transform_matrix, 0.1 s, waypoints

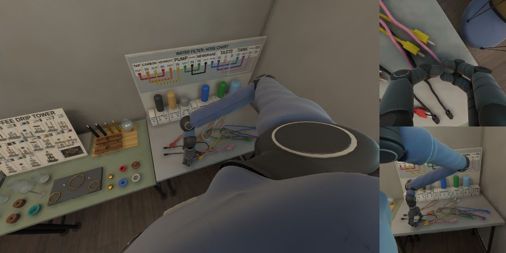R 441 -275 18, 0 -1 -100, -52 85 -1, 0, tips 0 -11 160, 15 5 160, -15 5 160. Base. Head -34 52. Camera 117 -51 904, 51 -35 -79, -57 -82 0
matrix: -0.854 -0.520 0.001 0.441 -0.520 0.854 -0.007 -0.275 0.003 -0.006 -1.000 0.018; gripper: 0.000; thumb: 0.000 -0.011 0.160; index: 0.015 0.005 0.160; middle: -0.015 0.005 0.160
base: 0.000 0.000 0.000
head: -0.601 0.901

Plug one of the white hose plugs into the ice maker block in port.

matrix: -0.853 -0.521 0.005 0.441 -0.521 0.853 -0.007 -0.275 0.000 -0.009 -1.000 0.016; thumb: 0.000 0.002 0.151; index: 0.015 -0.005 0.154; middle: -0.015 -0.004 0.154
base: 0.000 0.000 0.001
head: -0.595 0.901
